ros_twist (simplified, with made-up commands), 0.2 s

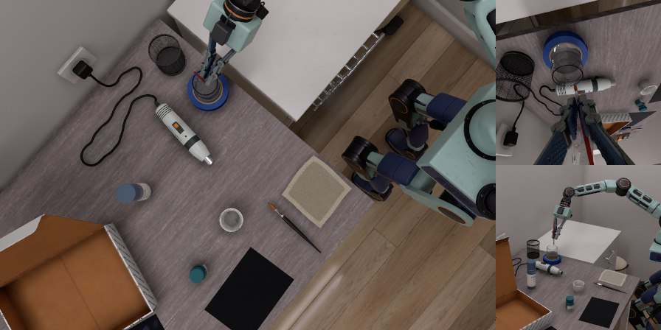R 635 357 169, -1 62 -78, -100 -5 -3, 6. Camera 408 487 1047, 2 -3 -100, -76 -65 1

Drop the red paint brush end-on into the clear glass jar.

twist: {linear: {x: 0.050, y: -0.018, z: 0.000}, angular: {x: 0.12, y: 0.13, z: -0.16}}
gripper: {position: 0.000}
